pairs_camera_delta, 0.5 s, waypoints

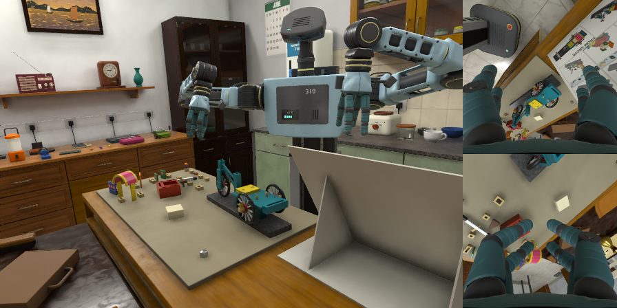R -125 -68 1033, -15 99 -7, -9 -8 -99, 17, tips 19 -17 131, 19 17 131, -19 17 131, -19 -17 131. L 307 -73 767, -3 97 25, -18 24 -95, 112, tips 19 66 131, 19 -66 131, -19 -66 131, -19 66 131. Base. Camera 404, -6 -97 -23

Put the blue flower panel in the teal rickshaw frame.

R: position x=-98 y=+16 z=+134 rotation rx=+8.1 ry=+13.3 rz=+0.5 index index_x=+0 index_y=+0 index_z=+0 middle middle_x=+0 middle_y=+1 middle_z=+0 ring ring_x=+0 ring_y=+0 ring_z=+0 | L: position x=+0 y=+0 z=+0 rotation rx=-0.1 ry=+0.0 rz=-0.1 thumb thumb_x=+0 thumb_y=+0 thumb_z=+0 index index_x=+0 index_y=+0 index_z=+0 middle middle_x=+0 middle_y=+0 middle_z=+0 ring ring_x=+0 ring_y=+0 ring_z=+0 | base forward=+0 left=+0 turn_left=+0.0
